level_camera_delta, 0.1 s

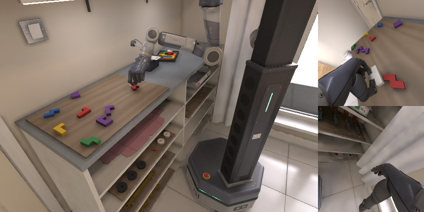R 714 702 1131, 0 100 -1, -22 1 97, 96, tips 15 -12 123, 21 106 124, 4 106 125, -13 107 122, -28 104 102. L -121 401 791, 0 100 0, 59 0 80, 7, tips 18 -31 107, 19 -61 109, 7 -45 62, -10 -42 56, -22 -42 51. Base. Camera 1327, -2 56 83, 100 4 0

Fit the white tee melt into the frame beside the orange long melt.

R500500500t500500500 L487498532500519501493t500493497i501509496m500501501r500500500l501500500 B500500500
